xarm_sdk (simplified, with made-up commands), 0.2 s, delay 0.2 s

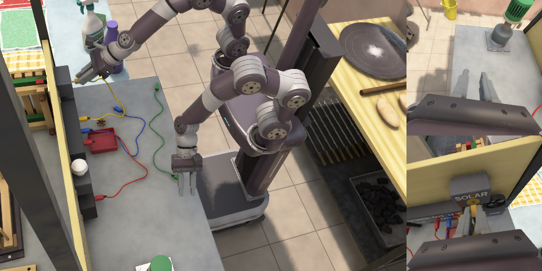R 624 -164 233, 75 0 -66, 0 -100 0, 13. L 372 289 127, 13 69 -71, 98 -18 1, 27. Base. Camera 669 806 1324, -29 -49 -82, -94 31 14
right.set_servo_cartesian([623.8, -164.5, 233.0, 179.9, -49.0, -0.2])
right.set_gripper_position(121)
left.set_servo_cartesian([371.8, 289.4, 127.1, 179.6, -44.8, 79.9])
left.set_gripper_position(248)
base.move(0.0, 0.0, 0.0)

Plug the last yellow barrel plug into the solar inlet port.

right.set_servo_cartesian([632.9, -164.8, 233.8, 180.2, -50.2, -0.4])
right.set_gripper_position(3)
left.set_servo_cartesian([371.2, 289.6, 127.3, 179.6, -44.8, 79.9])
base.move(0.0, -0.1, 0.0)
